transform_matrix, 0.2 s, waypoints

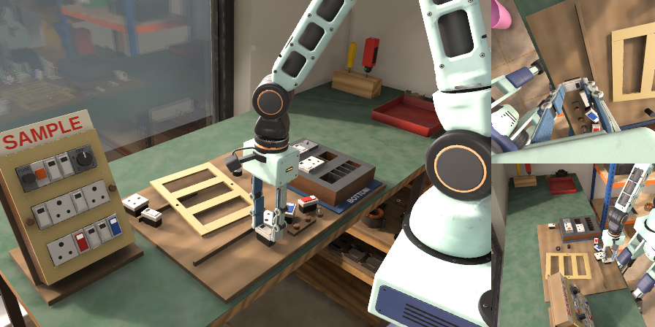R 356 41 66, 0 0 -100, 97 -23 0, 43. Base. Camera -5 668 611, 48 -73 -49, -83 -56 2
matrix: 0.228 0.974 -0.001 0.356 0.974 -0.228 0.000 0.041 0.000 -0.001 -1.000 0.066; gripper: 0.043
base: 0.000 0.000 0.000

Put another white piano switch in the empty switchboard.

matrix: 0.227 0.974 -0.001 0.357 0.974 -0.227 0.000 0.039 0.000 -0.001 -1.000 0.097; gripper: 0.035
